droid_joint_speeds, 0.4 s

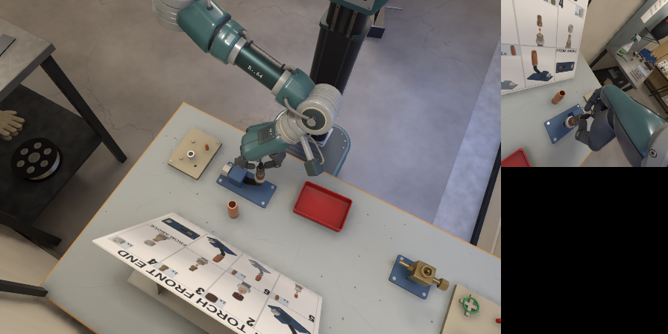R joints 93 9 -105 97 69 -105 144, 511 30 155, 0 1 -100, 55 -83 -1, 8, tips 18 31 106, 18 64 107, 7 43 74, -10 40 66, -21 39 60. Torso joints 771. Camera 801 180 863, -36 -21 -91, -50 86 -1

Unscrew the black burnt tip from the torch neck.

[0.00, -0.02, 0.00, -0.01, 0.01, -0.02, 0.02, 0.92, 0.000, 0.000, 0.000, 0.000, 0.000, 0.000, 0.000, 0.000, 0.000, 0.000, 0.000, 0.000, 0.000, 0.000, 0.000, 0.000]
